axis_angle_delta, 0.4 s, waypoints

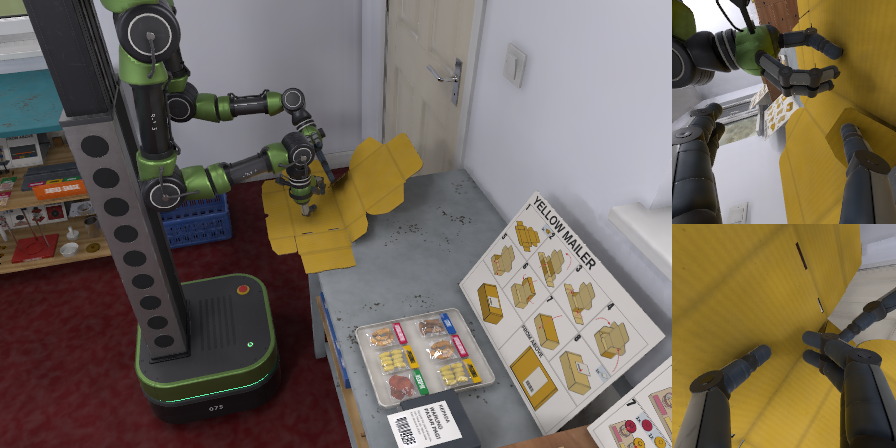R 415 -105 29, 36 51 -78, 44 64 63, 33, tips 0 -23 143, 12 28 147, -12 28 147. L 454 -41 115, 9 -99 -14, 33 16 -93, 126, tips 0 74 146, 12 -74 146, -12 -74 146. Base. Camera 213 -1367 977, 16 76 -63, 97 -22 -3

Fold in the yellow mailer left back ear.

right position: -0.2 0.1 -1.5; rotation: 0.45 0.79 0.41 0.6; gripper: 7.3; thumb: 0.0 -3.8 0.2; index: 0.0 0.0 0.0; middle: 0.0 0.0 0.0
left position: 0.2 0.5 -0.1; rotation: -0.98 -0.04 0.21 0.2; thumb: 0.0 0.0 -0.1; index: 0.0 0.0 0.0; middle: 0.0 0.0 0.0
base: 0.0 0.0 0.0
